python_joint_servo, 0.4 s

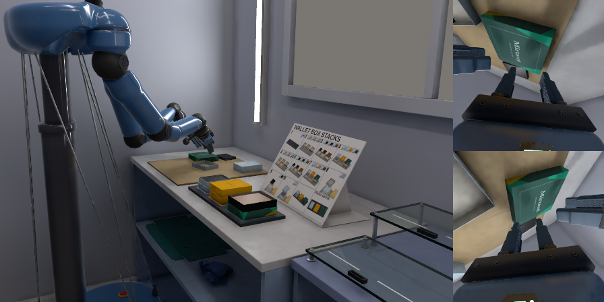R joints -51 40 55 8 -50 30, 527 372 78, 36 61 -70, -41 78 47, 32. L joints 46 14 101 34 -96 -27, 504 481 80, 58 -21 -79, -8 95 -31, 51. Torso joints 637. Base. Camera 95 -1645 513, 25 95 -21, 97 -25 1
right.servo_j([-0.888, 0.697, 0.955, 0.143, -0.872, 0.524])
right.gripper.move(0.032)
left.servo_j([0.811, 0.246, 1.754, 0.598, -1.674, -0.467])
left.gripper.move(0.051)
torso.move(0.637)
base.move(0.000, 0.000, 0.000)

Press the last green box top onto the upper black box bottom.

right.servo_j([-0.885, 0.697, 0.910, 0.159, -0.829, 0.500])
left.servo_j([0.807, 0.232, 1.731, 0.586, -1.645, -0.497])
